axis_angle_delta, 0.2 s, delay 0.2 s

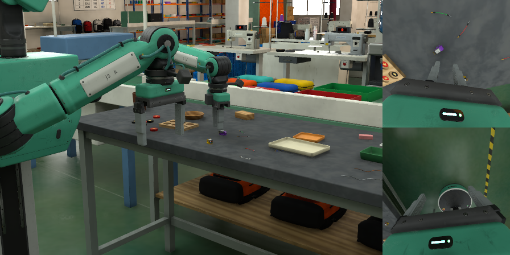R 624 39 173, 0 0 -100, 0 -100 0, 110. L 336 602 46, 0 0 -100, 87 -50 0, 33. Camera 1403 -721 458, -65 72 -24, 74 67 -1

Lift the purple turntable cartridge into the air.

right position: 0.0 0.0 0.0; rotation: 0.72 -0.69 -0.04 0.1
left position: 0.0 0.5 0.0; rotation: 0.00 -0.01 -1.00 43.8
